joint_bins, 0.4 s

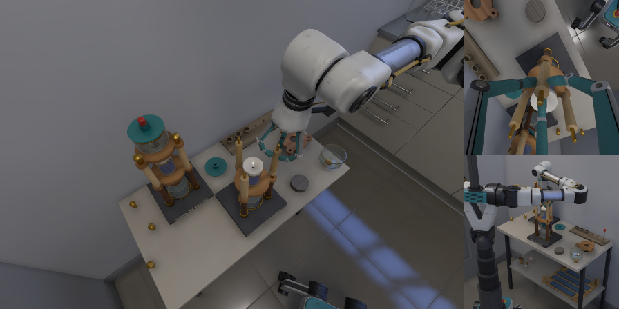R joints 83 74 -74 135 89 -98 -29, 440 -323 327, 8 -5 -100, 1 100 -4, 17, tips 0 -13 198, 13 8 199, -13 8 199. Torso joints 422. Base. Camera 395 33 835, 26 -50 -83, -92 -40 -4

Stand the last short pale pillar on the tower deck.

126 131 128 130 126 132 127 3 128 128 128 128 128 128 128 128 128 128 128 128 128
